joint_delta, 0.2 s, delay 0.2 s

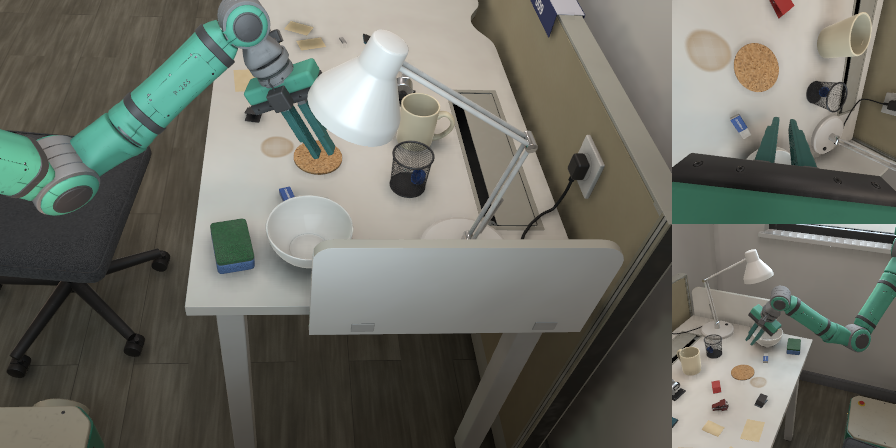R joints -63 34 31 97 -39 -101 -61, 634 353 110, 48 -12 -87, 85 -18 50, 18. Camera 569 -533 895, 8 66 -74, 100 -5 6

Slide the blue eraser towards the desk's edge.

R453398498581476509596500
